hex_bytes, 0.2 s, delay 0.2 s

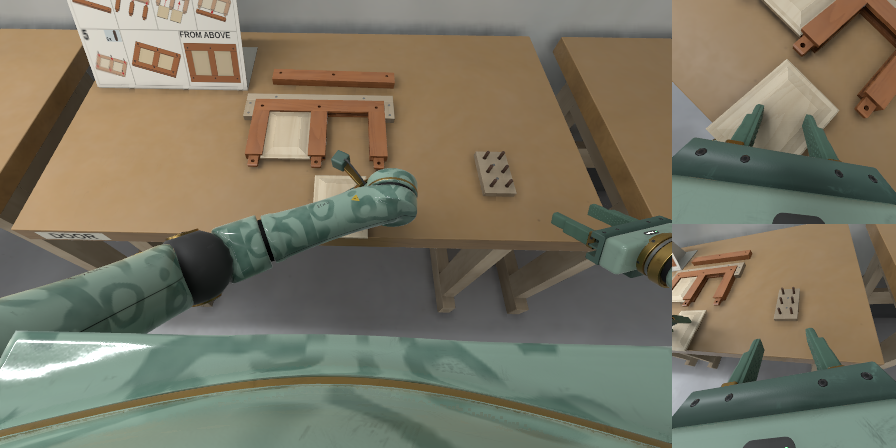R 406 462 260, -19 58 79, 97 0 23, 60. L 16 574 365, -33 80 50, 84 0 54, 55. Base. Camera 1469, 0 88 47, 100 0 0

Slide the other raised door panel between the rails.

80080080080080080075885B8037477EC81F8157E5800800800
